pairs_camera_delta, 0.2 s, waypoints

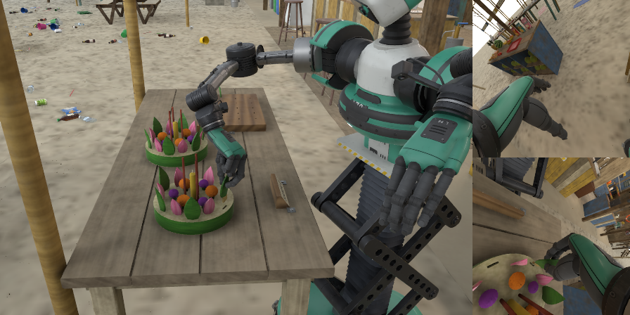R -25 61 1035, -19 95 26, 89 28 -35, 3, tips 15 37 124, 24 55 125, 6 56 125, -10 42 59, -21 40 54. L 257 69 598, 0 89 45, 73 -31 61, 96, tips 15 12 123, 21 -106 124, 4 -106 125, -13 -107 122, -28 -104 102. Base. Camera 612, 0 -89 -45

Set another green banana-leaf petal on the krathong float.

R: position x=+0 y=+3 z=+1 rotation rx=-0.1 ry=+0.0 rz=+0.1 grip=-3 thumb thumb_x=+1 thumb_y=+5 thumb_z=-1 index index_x=-1 index_y=-3 index_z=-1 middle middle_x=+0 middle_y=-2 middle_z=-1 ring ring_x=+0 ring_y=+0 ring_z=+0 little little_x=+0 little_y=+0 little_z=+0 | L: position x=+0 y=+0 z=+0 | base forward=+0 left=+0 turn_left=+0.0
